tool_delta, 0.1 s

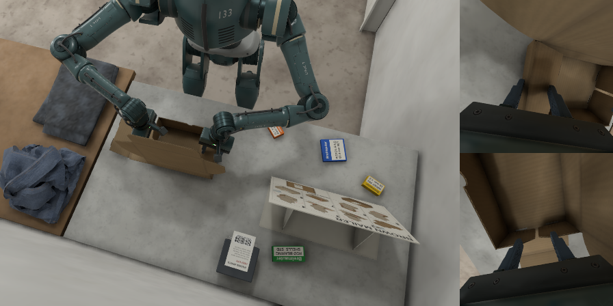R -312 1065 441, 0 100 0, -25 0 -97, 56. L -88 1078 378, -26 96 -12, -94 -21 28, 48. Base. Camera 1951, -2 94 33, 100 2 0

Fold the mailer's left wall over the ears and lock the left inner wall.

R499499505501500500501 L500499504503502501499 B500500500
